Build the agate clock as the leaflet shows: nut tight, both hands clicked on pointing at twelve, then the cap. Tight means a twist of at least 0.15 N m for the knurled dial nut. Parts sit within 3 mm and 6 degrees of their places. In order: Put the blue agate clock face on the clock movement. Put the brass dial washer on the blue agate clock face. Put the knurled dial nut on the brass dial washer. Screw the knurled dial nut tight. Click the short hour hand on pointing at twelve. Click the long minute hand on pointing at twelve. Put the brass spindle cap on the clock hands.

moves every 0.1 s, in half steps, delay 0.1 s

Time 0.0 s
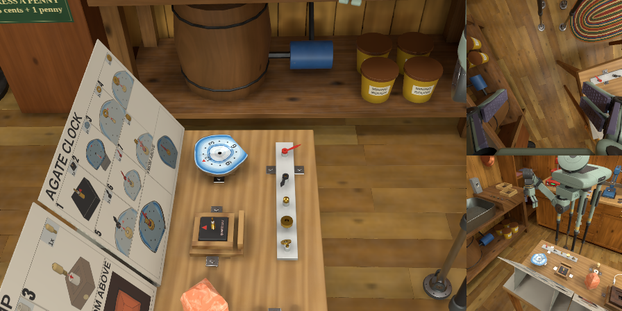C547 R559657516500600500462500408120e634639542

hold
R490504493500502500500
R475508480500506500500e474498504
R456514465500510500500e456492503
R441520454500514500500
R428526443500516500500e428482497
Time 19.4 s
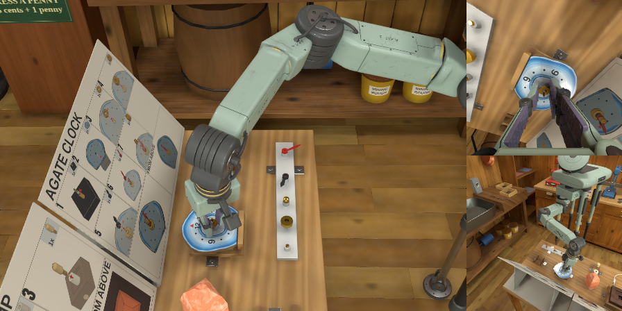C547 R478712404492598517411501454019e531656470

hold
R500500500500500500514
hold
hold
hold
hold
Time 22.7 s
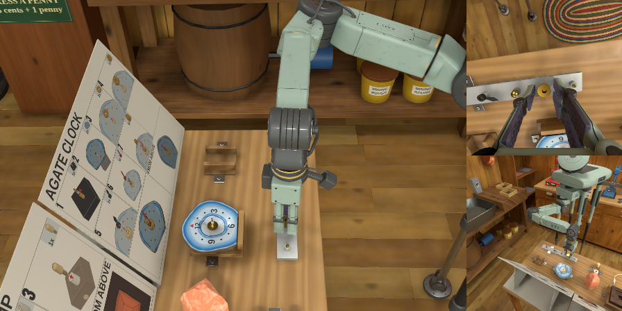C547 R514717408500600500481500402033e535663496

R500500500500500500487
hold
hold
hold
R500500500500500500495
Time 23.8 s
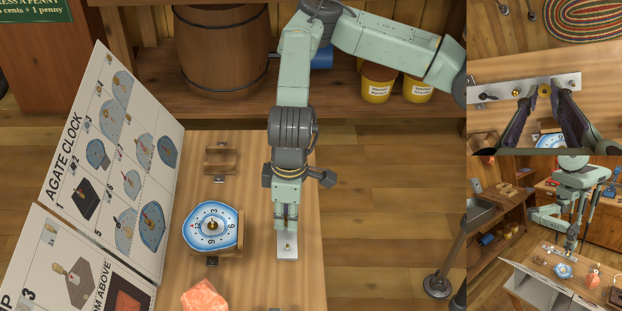C547 R514716408500600500481500402023e535662496

R462446497500466500500
R440450496500456500500
R418466492500454500500
R404484491500454502500
R404498491500452502500
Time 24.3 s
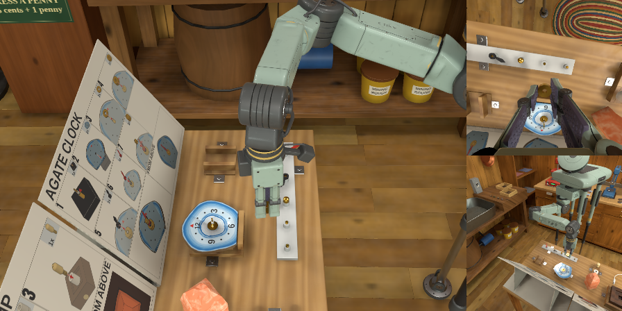C547 R502703407501600500513500401023e534659490

R412504492500452502500
R426506493500452502500
R444508494500454504500
R464510497500462504500
R480508499500472502500
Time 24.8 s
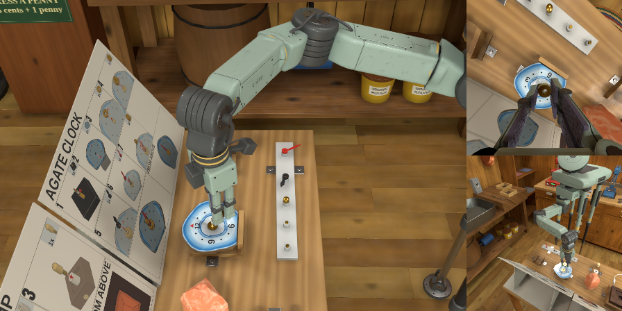C547 R480703405501600500554499416023e530661478

R490504499
R496502500500496502500
hold
hold
R502508502
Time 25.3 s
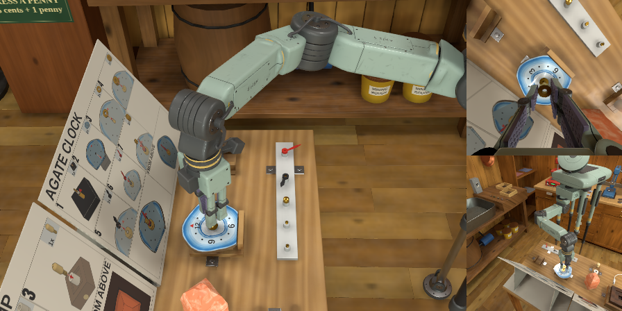C547 R478705405500600500565500424023e530662476

R502516502
R500518502
R500518502
R500516500
R500516500
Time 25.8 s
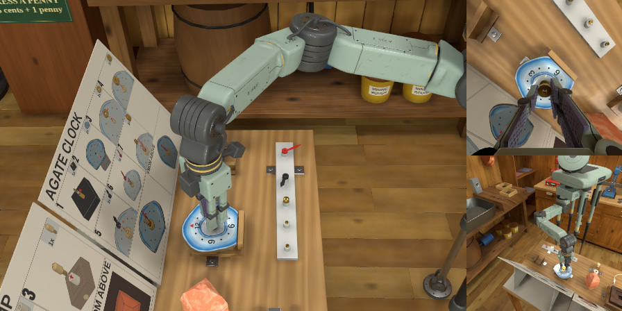C547 R478708405500600500564500424023e530664477

R500514498
R500510500
R500508500
R500508500
R500506500
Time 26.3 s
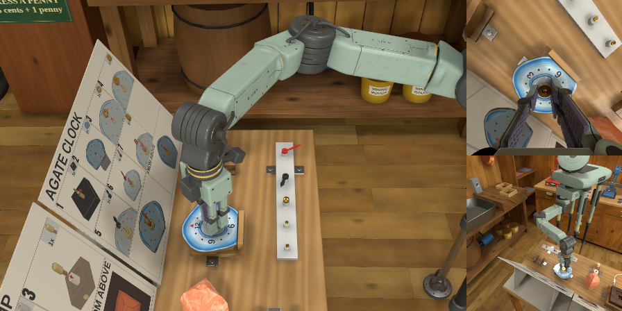C547 R478712405500600500564500424023e530665478

hold
hold
R500502500500548498500
R500502500500596498500
R500502500500616500500
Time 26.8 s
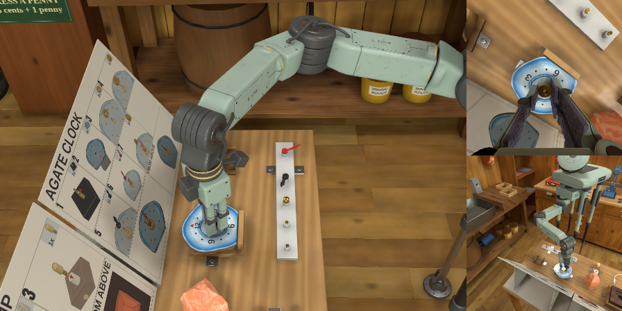C547 R478712405500600500544500410023e530666478

R502502500500616500500
R500502500500616500500
R500502500500618500500
R500502500500620500500e500500500
R500502500500618500500
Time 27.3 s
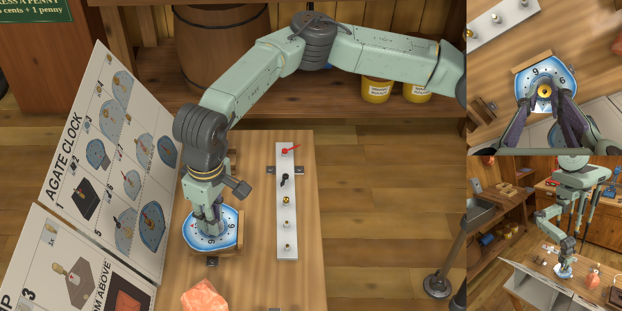C547 R478712405500600500442500419023e530663478

R500502500500618500500
R500502500500618500500
R500502500500616500500
R500502500500618500500
R500502500500618498500
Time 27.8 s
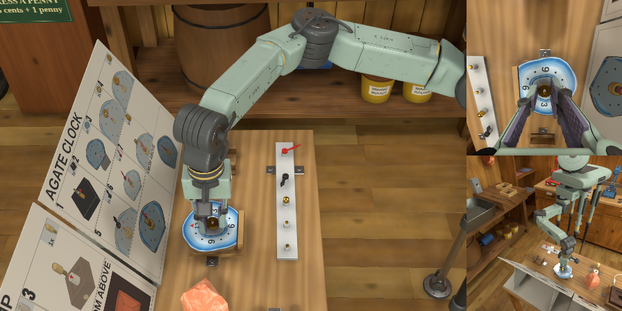C547 R478712405499600500401500515023e530662478

R500502500500616498500
R500502500500618500500
R500502500500618500500
R500502500500616500500
R500502500500618500500
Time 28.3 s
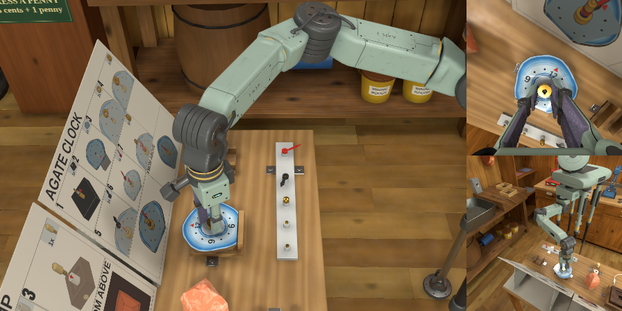C547 R478712405500600500467500594023e531658478

R498502500500618500500
R498502500500616498500
R498502500500618500500
R500502500500616500500
R500502500500618500500
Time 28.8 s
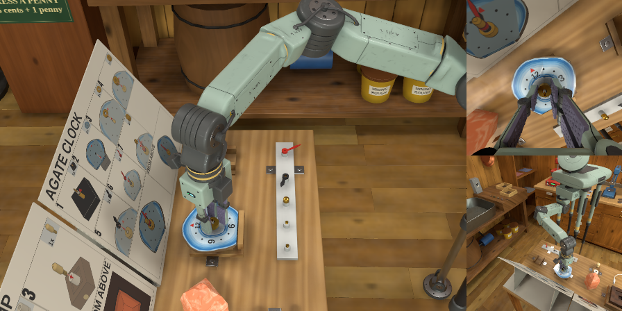C547 R478712405500600500569500573023e532654477

R500502500500616500500
R500502500500616500500
R500502500500610498500
R500502500500570498500
R500502500500524500500
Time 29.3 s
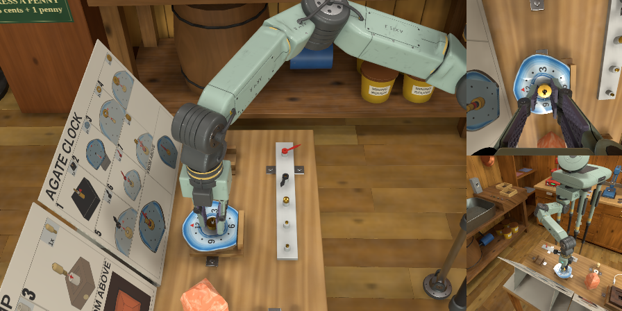C547 R478712405500600500598500479023e534649476

hold
hold
R500502500500450500510
R500502498500402500500
R500502498500382500500
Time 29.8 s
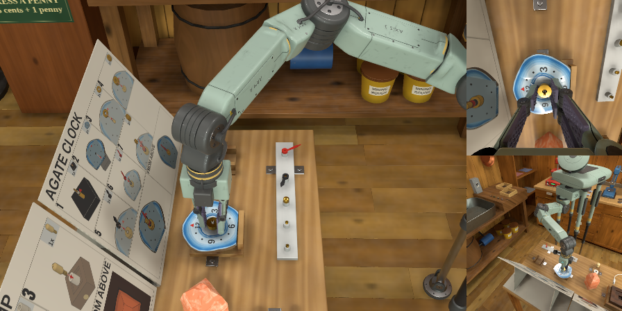C547 R478713405500600500600500500026e534649476

R498500498500382500500
R500500500500380500500
R500500500500378500500
R500500500500378502500
R500498498500382500500
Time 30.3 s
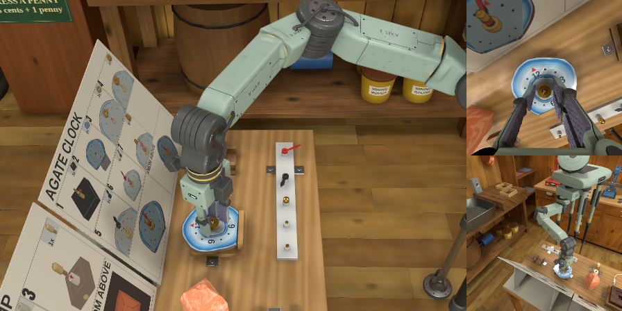C547 R478713405500600500545500589033e532654477

R502500500500380500500
R502500500500378500500
R500500502500380500500
R500500500500380500500
R500500500500382500500
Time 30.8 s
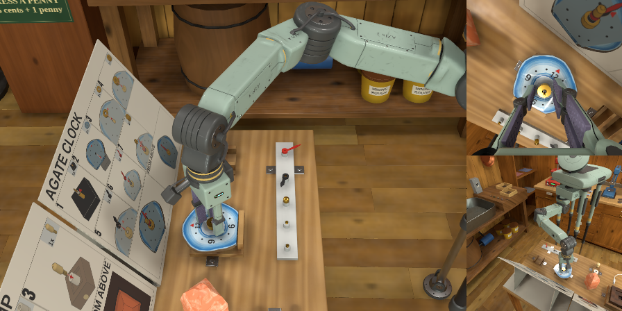C547 R478712405500600500439500579033e531658477

R502500500500380500500
R502500500500380500500
R500500502500380500500
R498500502500380500500
R500500500500382500500
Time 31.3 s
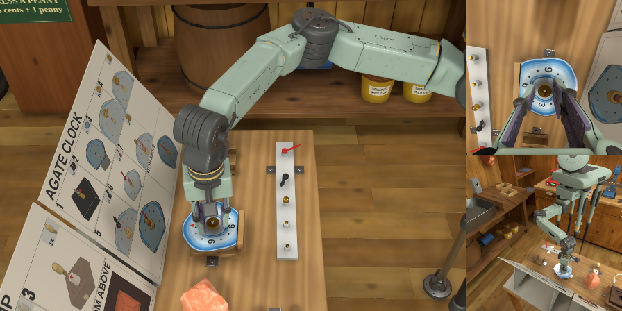C547 R478712405500600500402500480033e530661478

R500500500500380500500
R500500500500382500500
R498500500500382500500
R498500500500380500500
R500500500500382500500
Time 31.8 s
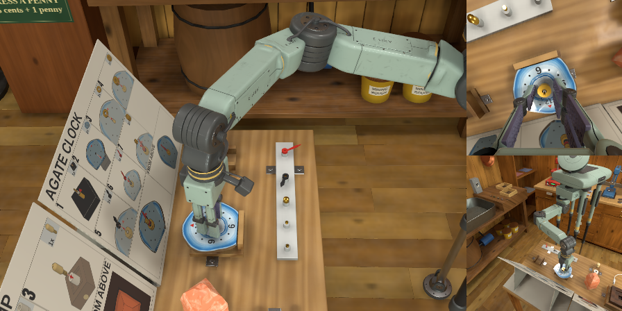C547 R478712405500600500475500403033e530664478

R500500500500396500487
R500500500500474500500
R500500500500560500500
R500500500500604500500
R500500500500612500500e500498500
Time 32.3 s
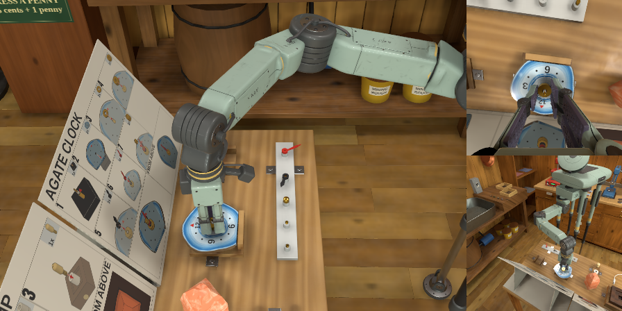C547 R478712405500600500496500400023e530665478

R500500500500612500500
R500500500500612500495
R500500500500610500500
R500500498500614500500
R500500498500612500500
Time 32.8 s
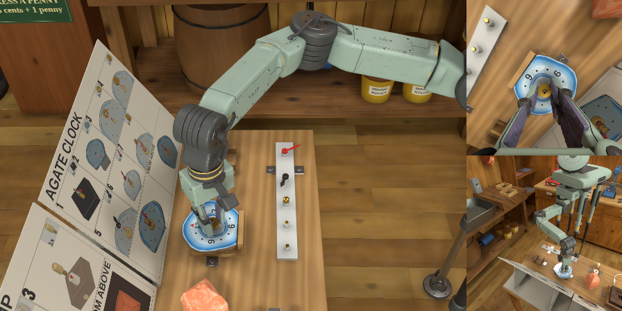C547 R478712405500600500412500453023e530663478

R500500498500614500500
R500500498500612500500
R500500498500612500500
R500500498500612500500
R498500498500612500500
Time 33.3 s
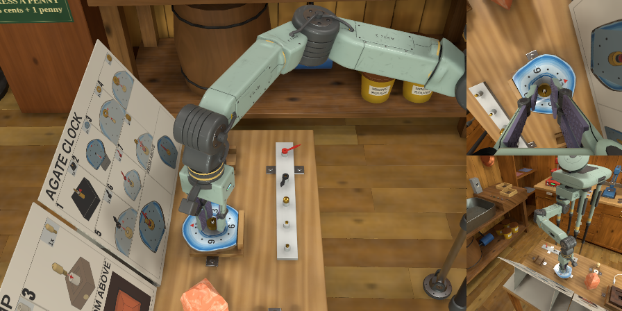C547 R478712405500600500415500553023e531660478

R498500500500612500500
R498500500500614500500
R498500500500614500500
R498500500500612500500
R498500500500612500500e502494500
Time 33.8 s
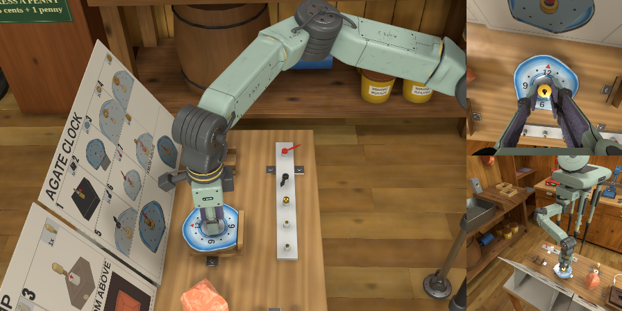C547 R478713405500600500503500600023e531657477

R498500500500612500500
R498500500500612500500
R500500500500610502500
R500500502500612502500
R500500502500606500500
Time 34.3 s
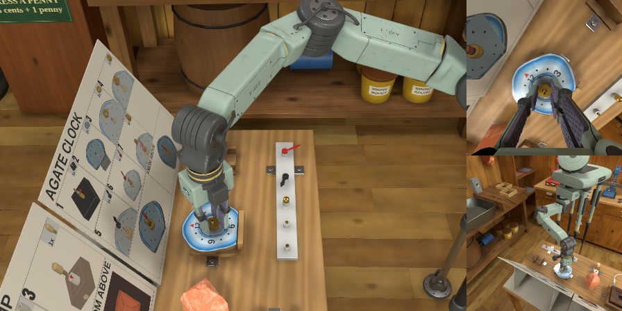C547 R478713405500600500588500548023e532654477

R498500502500568500500
R500500500500526500500
hold
hold
R500500500500450500510
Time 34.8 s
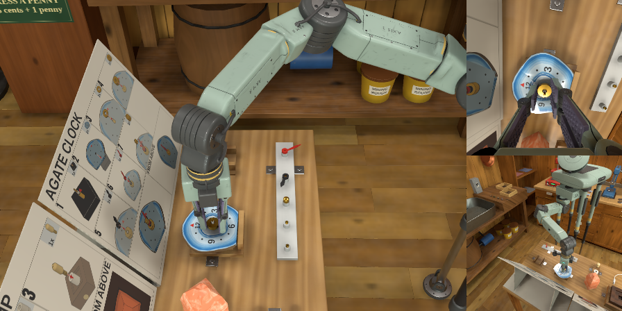C547 R478713405500600500600500509023e533651477

R500500500500400500500
R500500500500380500500
R500500498500380500500
R500500500500380500500
R500500498500382500500
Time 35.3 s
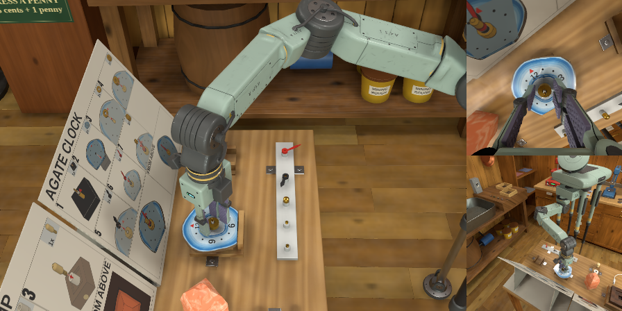C547 R478712405500600500553500585033e532655477

R502502500500380500500
R502500500500380500500
R500500500500378500500
R500500500498382500500
R500500500500382500500
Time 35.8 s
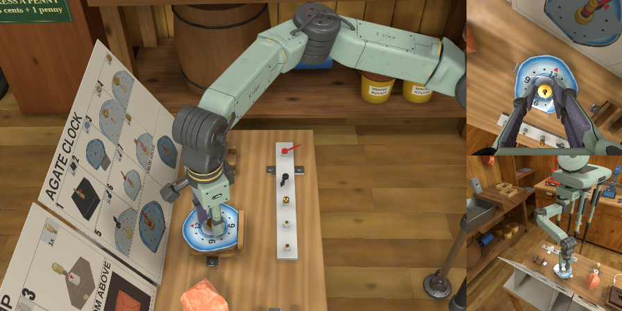C547 R478713405500600500447500585033e531659477

R502500502500380500500
R502500500500378500500
R500502502500382500500
R500500500500380500500
R500500500500382500500
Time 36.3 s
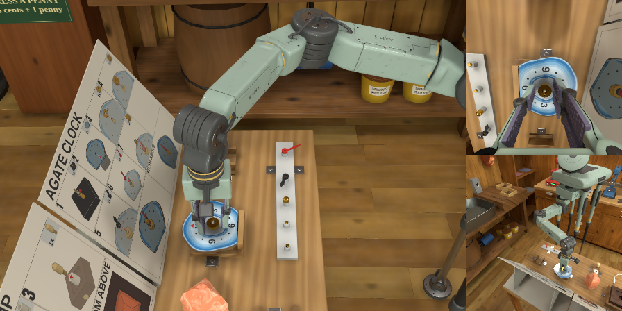C547 R478713405500600500401500489033e530662478

R498500500500380500500
R498500500500382500500
R500500500500380500500
R500500502500382500500
R500500502500378500500
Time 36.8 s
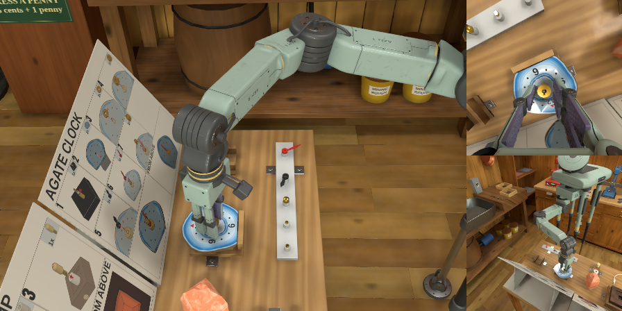C547 R478713405500600500466500406033e530664478

R498500500500380500500
R498500498500380500500
R500500498500396500487
R500500500500478500500
R500500502500568500500
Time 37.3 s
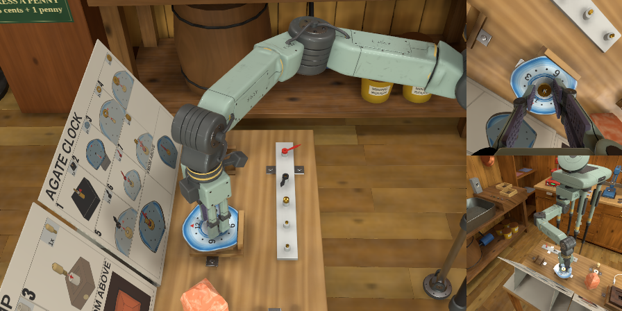C547 R478713405500600500559500419031e530666478

R500500502500610500500
R502502500500618500500
R502500500500620500500e500502502
R502500500500622500495
R500500500500618500500
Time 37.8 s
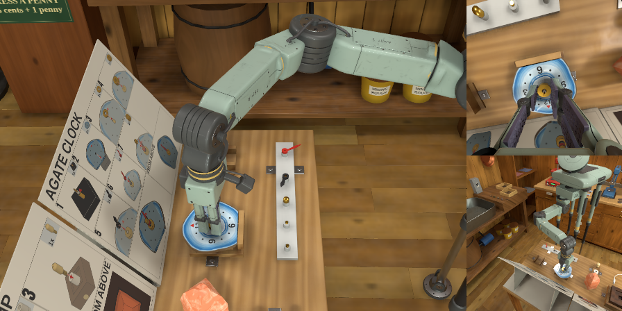C547 R478713405500600500463500407023e530665478

R500500500500618500500
R500500498500618500500
R500500498500618498500
R500500498500618498500
R500502498500620500500
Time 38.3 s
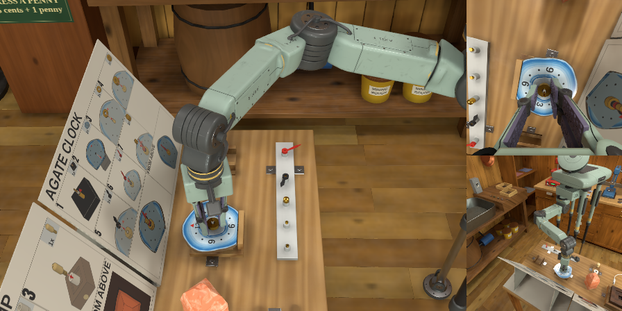C547 R478713405500600500400500492023e530663478

R500502498500620500500
R500502498500620500500
R500500498500620500500
R500500498500618500500
R498500498500618500500
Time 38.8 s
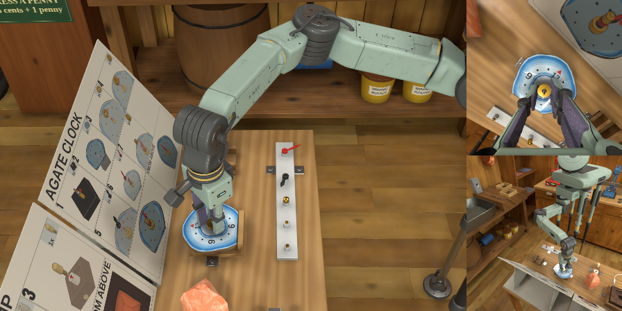C547 R478713405500600500449500586023e531660478

R498500498500618500500
R498500500500618500500
R498502500500620500500
R498502500500618500500
R498500500500618500500
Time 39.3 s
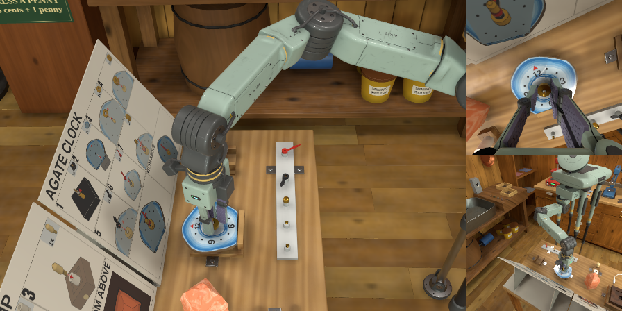C547 R478713405500600500553500585023e532656477

R498500500500620500500
R498500502500610500500
R498500502500572500500
hold
hold
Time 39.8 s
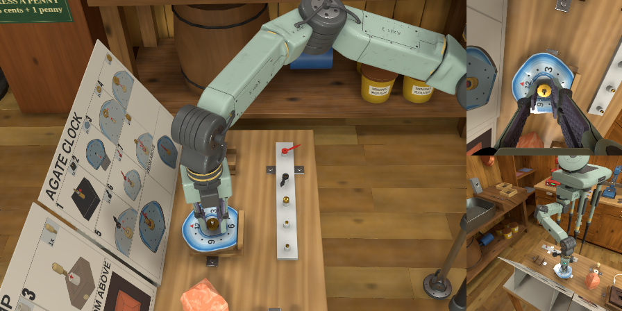C547 R478713405500600500599500515023e533652476

hold
R500500502500454502510
R500500500500410502500
R500500500500392500500
R500502500500388500500
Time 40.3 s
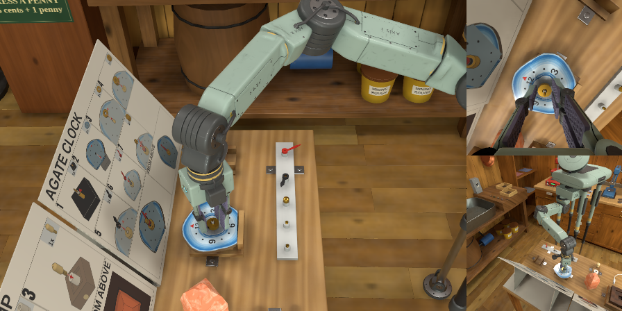C547 R478713405500600500584500554032e532653477

R500502500500388500500
R500500500500388500500
R502500498500388500500
R502500498500388500500
R500500500500392500500
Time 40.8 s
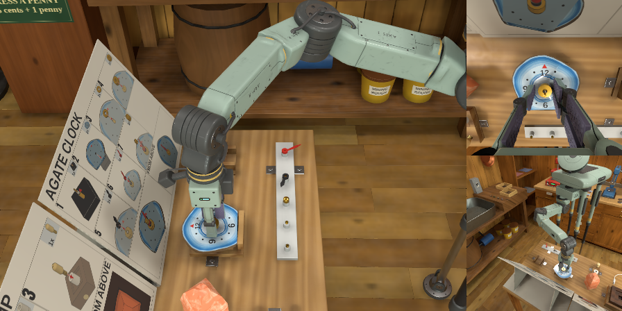C547 R478713405500600500496500600033e531657477

R500500500500390500500
R502500500500390500500
R502500502500390500500
R500500502500392500500
R500502500500390500500
